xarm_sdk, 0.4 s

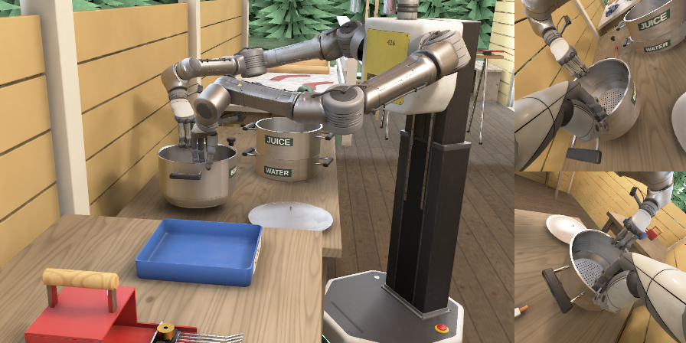R 698 -262 170, 0 0 -100, 6 100 0, 0, tips 17 42 134, 26 58 136, 7 58 136, -11 62 131. L 713 -20 171, 0 0 -100, 6 100 0, 0, tips 17 -43 133, 27 -58 136, 7 -59 135, -12 -62 131. Base. Camera 1193 1427 660, -38 -87 -32, -92 40 2
right.set_servo_cartesian([698.3, -262.0, 170.1, -179.9, 0.0, 176.7])
right.set_gripper_position(0)
right.move_thumb(17.2, 42.4, 133.8)
right.move_index(26.4, 58.2, 135.7)
right.move_middle(6.9, 58.1, 135.6)
right.move_ring(-11.2, 61.9, 131.2)
left.set_servo_cartesian([712.8, -20.4, 170.6, 179.9, 0.0, 176.8])
left.set_gripper_position(0)
left.move_thumb(17.3, -42.7, 133.3)
left.move_index(26.8, -57.6, 135.8)
left.move_middle(6.5, -59.1, 135.0)
left.move_ring(-11.7, -62.0, 131.1)
base.move(0.0, 0.0, 0.0)

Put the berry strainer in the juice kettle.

right.set_servo_cartesian([698.4, -262.7, 255.8, -179.8, 0.0, 176.6])
right.set_gripper_position(1)
right.move_thumb(21.2, 74.3, 117.7)
right.move_index(20.5, 38.0, 125.8)
right.move_middle(5.9, 46.8, 129.5)
right.move_ring(-11.2, 56.4, 129.5)
left.set_servo_cartesian([712.2, -19.5, 255.4, 179.8, 0.0, 176.8])
left.move_thumb(20.3, -73.9, 118.4)
left.move_index(20.3, -36.7, 126.0)
left.move_middle(5.6, -49.2, 130.4)
left.move_ring(-11.6, -56.9, 128.7)
base.move(-0.2, 0.0, 0.0)
